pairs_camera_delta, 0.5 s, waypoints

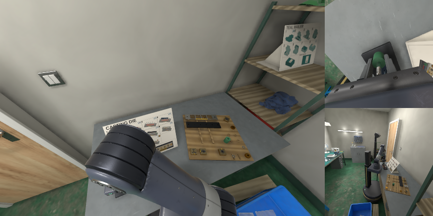R -243 417 594, 0 71 71, -21 -69 69, 33. Base. Head 9 45. Camera 765, 0 -71 -71

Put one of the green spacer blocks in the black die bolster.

position x=+0 y=+1 z=+1 rotation rx=+0.0 ry=+0.1 rz=-0.1 grip=+15 | base forward=+0 left=+0 turn_left=+0.0
